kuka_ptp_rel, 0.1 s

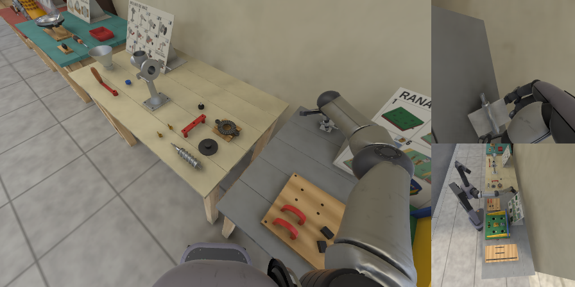R joints 87 42 71 43 -121 -56 38, 633 -467 -19, -21 -39 -90, 88 -47 0, 34, tips 12 7 105, 13 72 106, 5 37 63, -8 33 55. Torso joints 714. Base. Camera 124 0 526, 58 2 -82, 3 -100 0

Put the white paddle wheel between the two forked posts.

PTP_REL {A1 -0.06, A2 -0.01, A3 -0.02, A4 -0.11, A5 0.04, A6 0.10, A7 -0.04}
GRIP(34.4)
